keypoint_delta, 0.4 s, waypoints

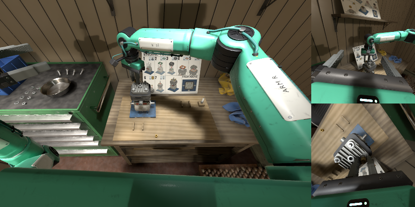R -109 396 492, 0 100 0, -82 0 57, 23. L -334 160 298, 64 7 76, 76 10 -65, 110. Base. Head 2 50. Camera 641, 0 77 64, 100 0 0

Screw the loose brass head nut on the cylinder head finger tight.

R500500501507500529493500468 L500500500500500500500500500 B500500500
